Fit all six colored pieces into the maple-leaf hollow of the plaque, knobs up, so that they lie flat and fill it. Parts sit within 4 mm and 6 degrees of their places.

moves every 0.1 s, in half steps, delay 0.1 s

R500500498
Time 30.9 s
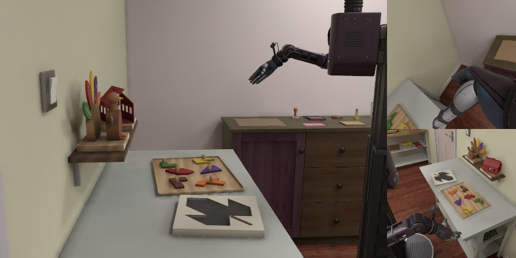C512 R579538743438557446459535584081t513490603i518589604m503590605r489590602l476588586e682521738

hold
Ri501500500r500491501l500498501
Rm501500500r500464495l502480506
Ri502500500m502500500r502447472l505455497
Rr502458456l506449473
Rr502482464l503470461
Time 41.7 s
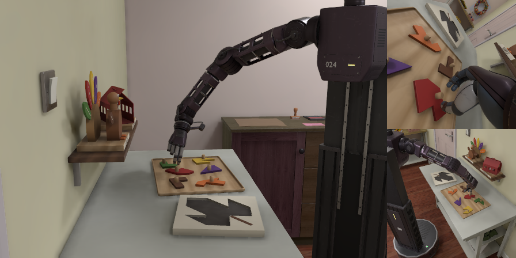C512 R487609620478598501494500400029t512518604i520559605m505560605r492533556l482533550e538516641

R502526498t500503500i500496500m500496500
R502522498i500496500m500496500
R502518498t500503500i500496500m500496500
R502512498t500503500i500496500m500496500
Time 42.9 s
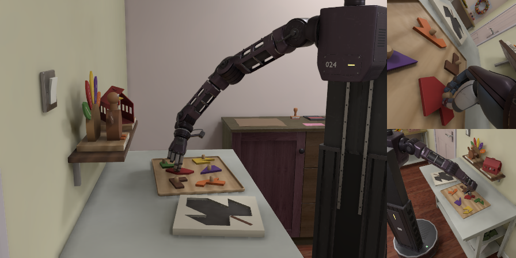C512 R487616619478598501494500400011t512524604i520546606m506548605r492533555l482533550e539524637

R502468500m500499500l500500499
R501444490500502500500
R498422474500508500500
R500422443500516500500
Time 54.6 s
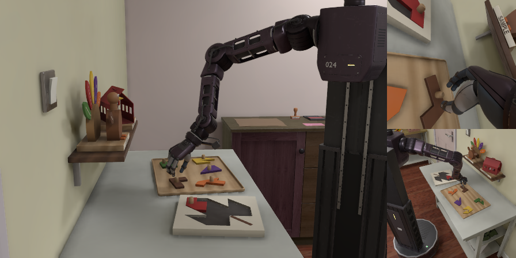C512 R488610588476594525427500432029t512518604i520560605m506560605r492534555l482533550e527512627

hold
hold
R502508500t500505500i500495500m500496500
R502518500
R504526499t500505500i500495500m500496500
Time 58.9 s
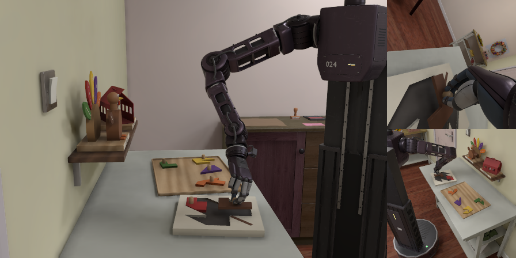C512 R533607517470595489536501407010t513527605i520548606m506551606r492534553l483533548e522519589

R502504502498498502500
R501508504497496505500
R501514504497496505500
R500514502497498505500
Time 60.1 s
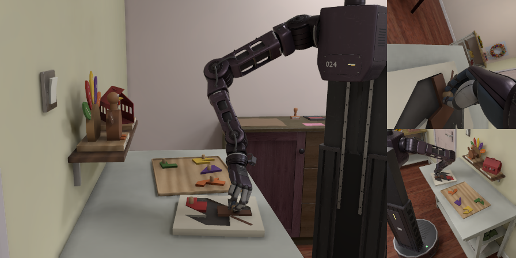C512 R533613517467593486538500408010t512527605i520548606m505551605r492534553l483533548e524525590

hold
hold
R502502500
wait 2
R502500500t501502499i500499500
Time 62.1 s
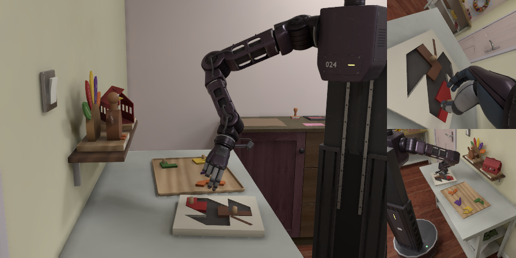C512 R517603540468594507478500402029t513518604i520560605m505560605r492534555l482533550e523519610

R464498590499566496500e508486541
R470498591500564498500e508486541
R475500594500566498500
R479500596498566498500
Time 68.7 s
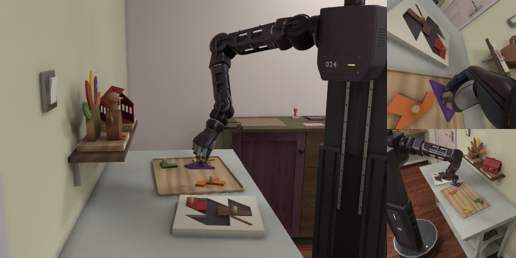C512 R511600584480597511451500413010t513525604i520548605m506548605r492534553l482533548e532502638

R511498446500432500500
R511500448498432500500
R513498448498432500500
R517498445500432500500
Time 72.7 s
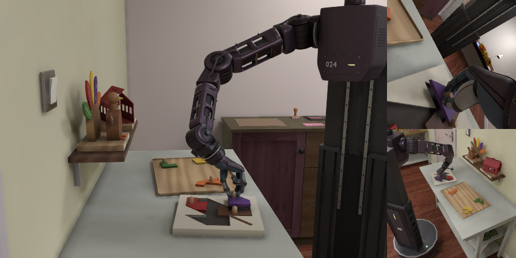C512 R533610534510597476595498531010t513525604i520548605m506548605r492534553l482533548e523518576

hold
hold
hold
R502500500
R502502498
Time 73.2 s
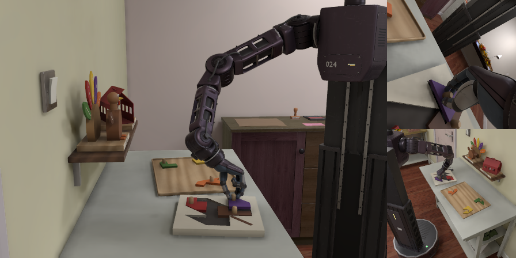C512 R533611534510596476595498531010t513525604i520548605m506548605r492534553l482533548e524520576

R502506498
R502510500
R504512499
R504510499
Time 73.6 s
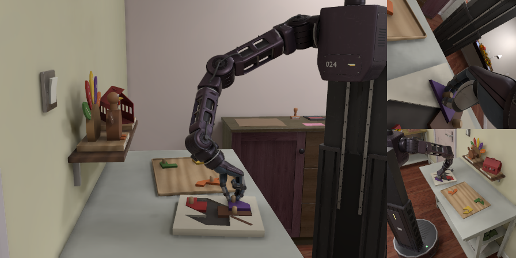C512 R533613534511596476595497531010t513525604i520548605m506548605r492534553l482533548e525521575

R504508499500500500500
R502506500
hold
hold
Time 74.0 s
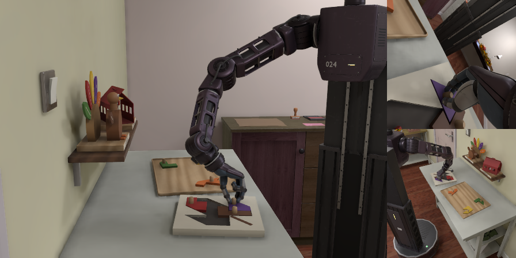C512 R533614534511596476595497531010t513525604i520548605m506548605r492534553l482533548e526523574

hold
Rt501501500
R502498500t500501500i500501500m500501500
R502496500t500498500i500502500m500502500
R502490500t500496500i500505500m500505500
R502474500t500491500i500512500m500511500r500500501e487474506
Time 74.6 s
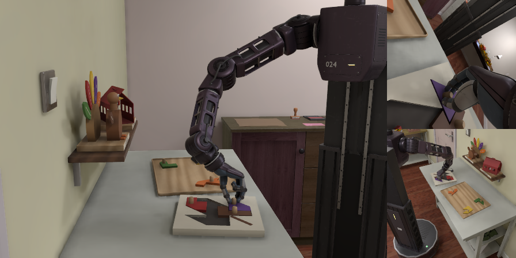C512 R533614534511596476595497531013t513524604i520549605m506550605r492534553l482533548e526523574

R499458506500502500500t500495500l500500501e478460515
R484450527500512500500t500498500i500507500r500500501
R469454555502524502500r500500501
R457468583502534502500
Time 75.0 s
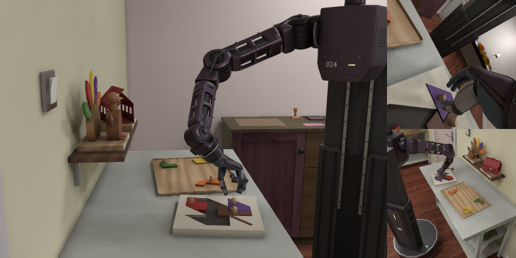C512 R531607536509596475596498527029t513518604i520560605m506560605r492534554l482533549e522517577

R453482599502540502500
R457494607502544502500l501500501
R463496610502544502500
R471498611502544502500
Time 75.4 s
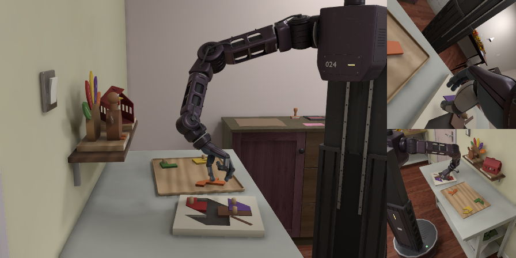C512 R523604555502597475600498501029t513518604i520560605m506560606r492534555l482533550e519511597

R479498612502544502500
R487500611502544502500
R495502608502544502500
R502510597502540500500
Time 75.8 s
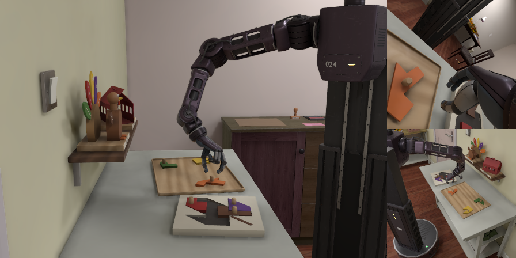C512 R518604576494597477596500473029t513518604i520560605m506560606r492534555l483533550e521507616

R506520582502534500500
R506530556502522500500
R505536534502514500500
R504528514
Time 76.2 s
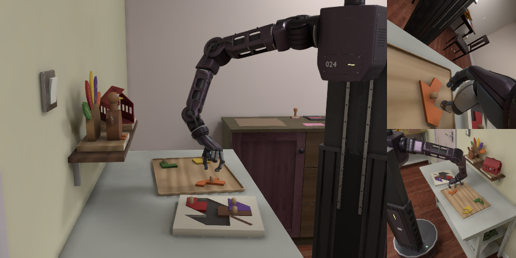C512 R519608590490597480589500454029t513518604i520560605m506560606r492534555l483533550e526506627

hold
hold
hold
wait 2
R501498496
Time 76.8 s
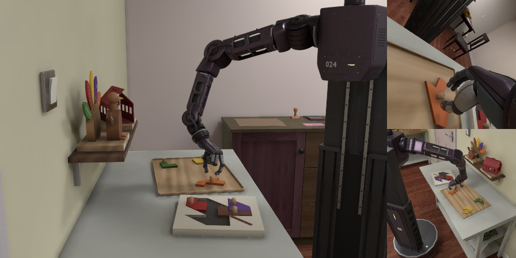C512 R519610591490597480588500453029t513518604i520560605m506560606r492534555l483533550e526509626

hold
hold
hold
R502482498t500497500i500502500m500503500
R501466494
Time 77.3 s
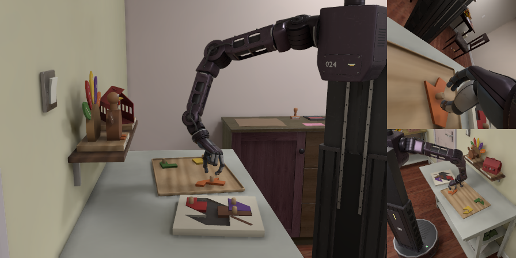C512 R519610591490597480588500453029t513518604i520560605m506560606r492534555l483533550e526509626

R499456476500500502500t500498500
R499458450498498502500
R499470419497498505500
R502484399497496505500e480500456
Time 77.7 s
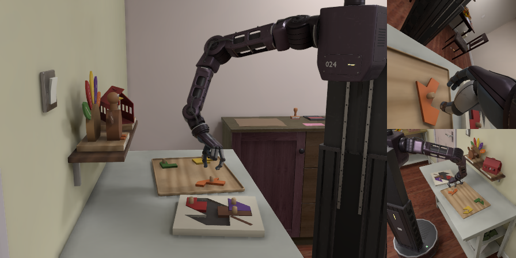C512 R519604587489597480588500453034t513516604i520562605m506563606r492534555l483533550e526504629

R508494386497496505500
R516496383497496505500
R526498383497496505500
R534500386497496505500
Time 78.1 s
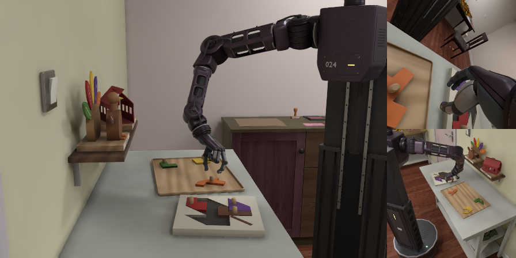C512 R519602567487597477589502455034t513516604i520562605m506563606r492534555l483533550e522505619

R541500389497496505500
R548500394497498505500
R549504406497498505500
R547508421497498505500
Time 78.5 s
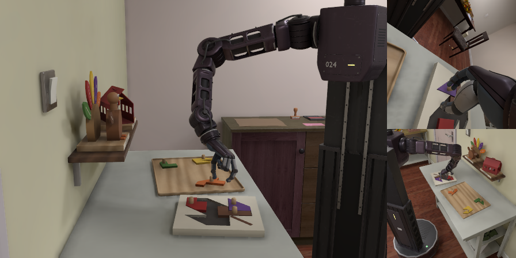C512 R526602547484596475590504457034t513516604i520562605m506563606r492534555l483533550e519507605

R538516442496498503500
R529520460
hold
R509506493
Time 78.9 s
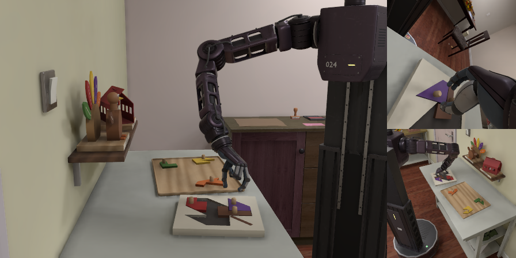C512 R533605534483595474591505458034t513516604i520562605m506563606r492534555l483533550e518510595

hold
hold
hold
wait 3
R493490511t500503500i500499500m500498500l500500499
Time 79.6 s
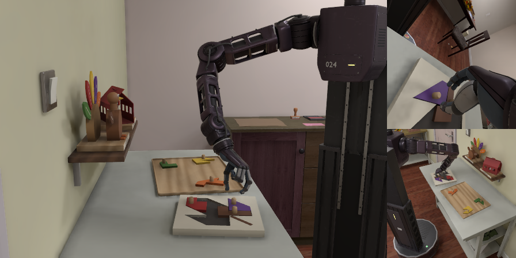C512 R534605533483595473591504458034t513516604i520562605m506563606r492534555l483533550e519511594

R485480524r500500499
R472478546498500500500i500498500r499500500
R465484566t500502500m500499500r500500499
R456490587498502500500t500499500m500499500r500500501l500500501
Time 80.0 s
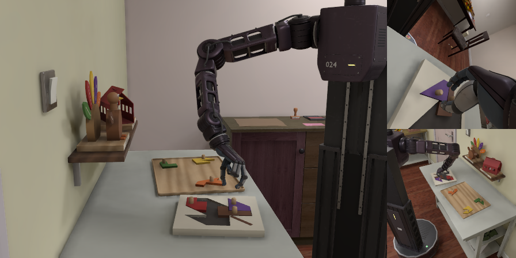C512 R530603539483595473591504458030t513519604i520561605m506561606r492534555l482533549e518509598

R453494599498504498500t500499500
R459498607498504498500
R465500610498504498500
R475500611498504498500
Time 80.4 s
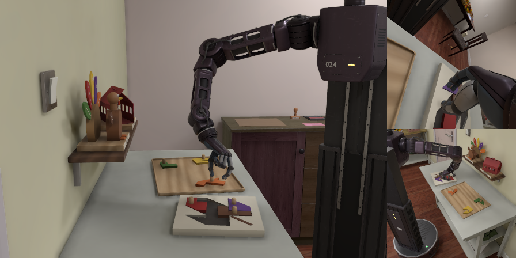C512 R522602557483594472590503456029t513518604i520560605m506561605r492534555l482533550e521507614

R481500612
R489502609498504500500
R496508604498504500500
R502520589
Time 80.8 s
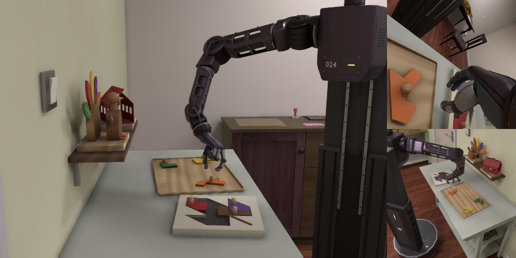C512 R518602578483594471589501454030t513518604i520560605m506560605r492534556l482533550e525505627

R506530572500502498500
R504538544
R503538524
R503526508500500500500
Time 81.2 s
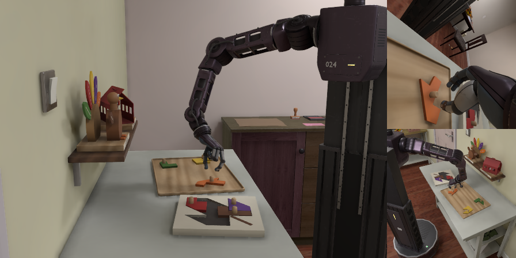C512 R519608591484594470588500453030t513518604i520560605m506560605r492534556l482533550e528506631

R502512502
hold
hold
hold
R502508498t500504500i500495500m500494500
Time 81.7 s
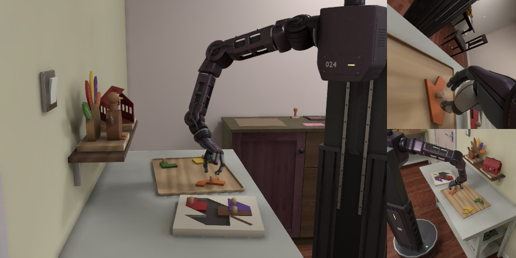C512 R519610592484594470588500453030t513518604i520560605m506560605r492534556l482533550e528509630

R502518498
R502526498t500504500i500495500m500494500
R502524498t500504500i500495500m500494500e495518478
R502520500t500504500i500495500m500494500e496516482
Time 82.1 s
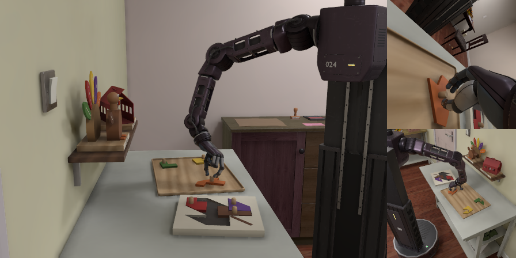C512 R519614591484594470588500453019t513522604i520555605m506554606r492534556l482533550e528511628

R502514498t500504500i500494500m500494500
Rt500504500i500494500m500494500
Rt500504500i500494500m500494500
Rt500501500i499498500m500498499
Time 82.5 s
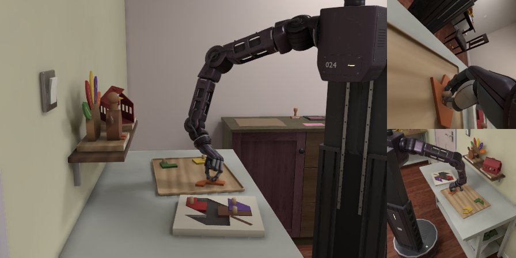C512 R519616591484594470588500453010t513525605i521549606m506547606r492534556l482533550e527513626

Rt500502499i499499499r500500499l500500499
Rt500503499
Rm499499499r500500498l500500498
hold
R502490500
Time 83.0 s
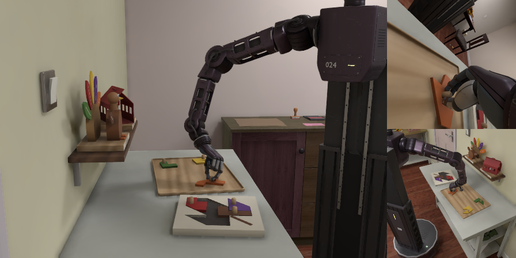C512 R519616591484594470588500453010t513525605i520548605m506547606r492534554l482533549e527513626

R502470500
R499446492500504500500
R496424482500512500500
R489424463500528500500
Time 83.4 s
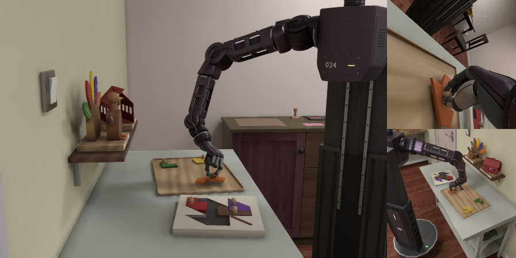C512 R519611591484594470588500452010t513525605i520548605m505547605r492534553l482533548e527509629

R483438438500546500500
R480462416500558500500
R480482404500564500500
R486494399500566500500
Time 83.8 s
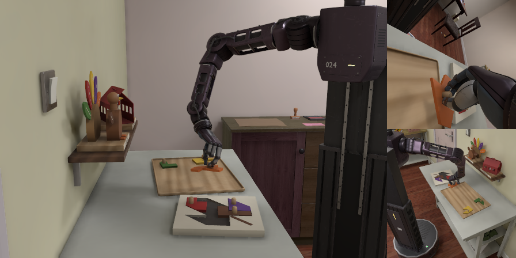C512 R516600582476594475573501432010t513525605i520548605m505547605r492534553l482533548e528502634

R489498394500568500500
R497498393500568500500
R503498391500568498500
R511500389500566498500
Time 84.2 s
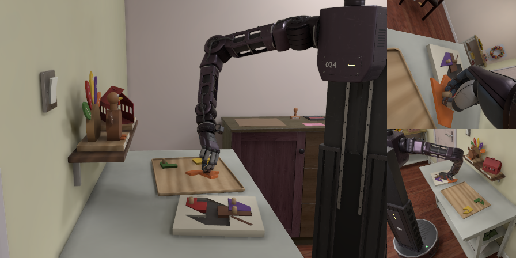C512 R513600563469594488538501408010t513525605i520548605m505547605r492534553l482533548e526505628

R515500389500566500500
R520506396500562500500
R521516406500556500500
R518528429500542500500
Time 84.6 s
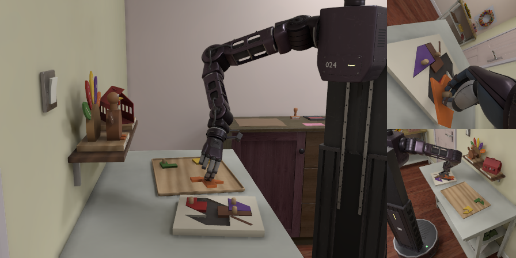C512 R515600543468595502496500400010t513525605i520548605m505547605r492534553l482533548e523514616

R514536454500528502500
R509532479500514502500
R505520493
hold
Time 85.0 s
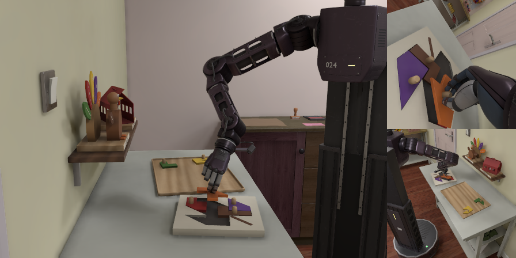C512 R517606533469595509475501403010t513525605i520548605m505547605r492534553l482533548e525524606

hold
hold
R502504498502502500500
R500510498504502497500
R500518498504502497500
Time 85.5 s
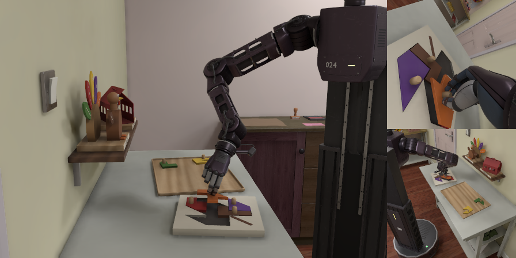C512 R517607533469595509475501403010t513525605i520548605m505547605r492534553l482533548e525525605

R498522498504502497500
hold
hold
R502500500
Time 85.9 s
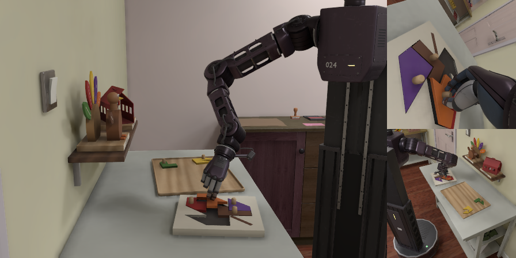C512 R517611533470595511473503404010t513525605i520548605m505547605r492534553l482533548e526527603

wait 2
R502502500
R502504500502502500500
R502508500
R502508500
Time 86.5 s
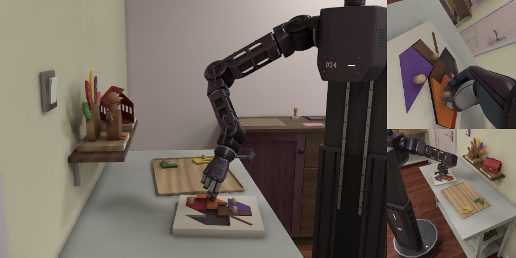C512 R517611533471595512473504404010t513525605i520548605m505547605r492534553l482533548e526527603

R502510500500498500500
R502510500
R502510500
hold
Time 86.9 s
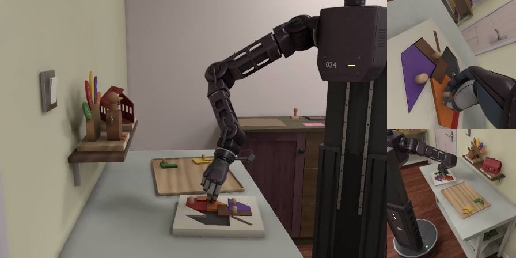C512 R517613533471595512473504404010t513525605i520548605m505547605r492534553l482533548e526528602

R502504500
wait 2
R502500502t500502500
R502498502t500501500i500499500m500499500
R502496500t500499500i500501500m500501500
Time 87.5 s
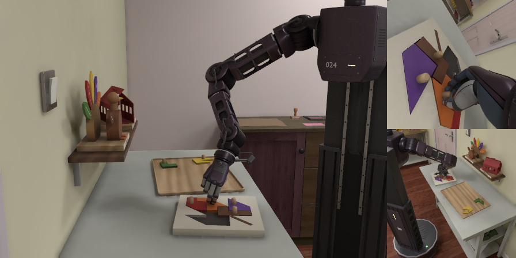C512 R517614533471595512473504404010t512525605i520548605m505547605r492534553l482533548e527528602

R500490500t500497500i500503500m500503500
R500476500t500495500i500505500m500506500
R496462503500502498500t500492500i500511500m500512500r500500501l500500501
R482454513497512496500t500496500
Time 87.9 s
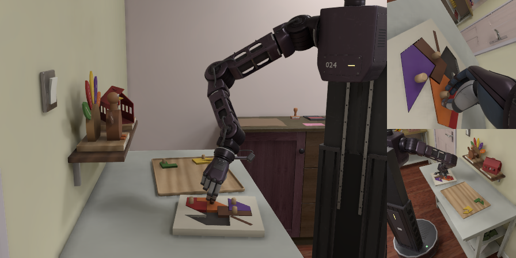C512 R517611534471595512473504404018t512521605i520552605m505552606r492534553l482533548e526527603

R460454528497526494500r500500502l500500501
R440466545497542490500
R425480557494550489500
R421494570492556489500
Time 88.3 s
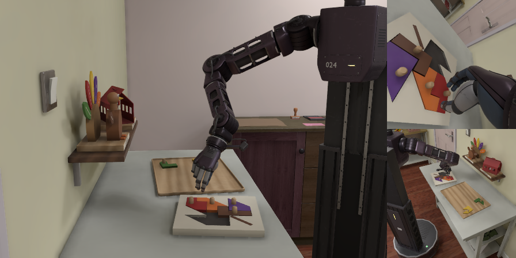C512 R509604539478596515456504410030t512518605i520560605m505560605r492534555l482533549e524522608

R420498576490556489500l501500501e501478538
R425498581490556489500e503478538
R425496587489556491500e503478538
R432498592489556491500e508482541
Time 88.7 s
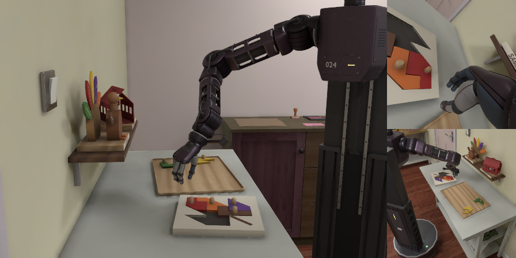C512 R494604554491598515427504431030t512518605i520560605m505560605r492534556l482533550e524518615

R437500596487556494500e507482537
R442498601487556496500
R446500607487556496500
R453498610486556498500
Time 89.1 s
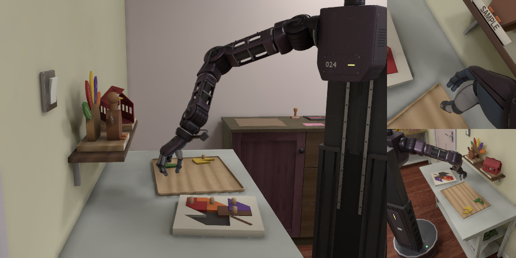C512 R483604572499600508408502461030t512518605i520560605m505560605r492534556l483533550e526514622

R455498613486556498500
R462498616486556500500
R466498620486556500500
R475500623486556502500
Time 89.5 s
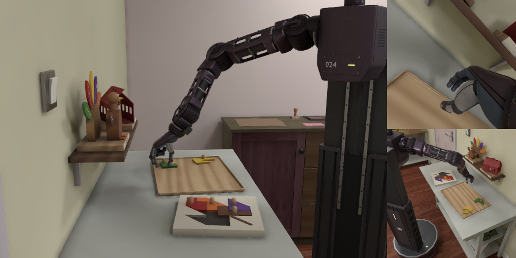C512 R474604593502600498400502497030t512518605i520560605m505560605r492534556l483533550e528511629

R479500624486556504500
R488500627487556506500
R492498630489556506500
R500500629489554506500
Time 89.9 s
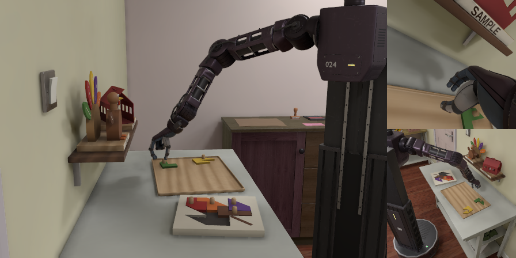C512 R471604617497599489405501532030t512518605i520560605m505560605r492534556l483533550e531508635

R506504626489554508500
R510512614491548507500
R511520595493540507500
R511530565495528505500
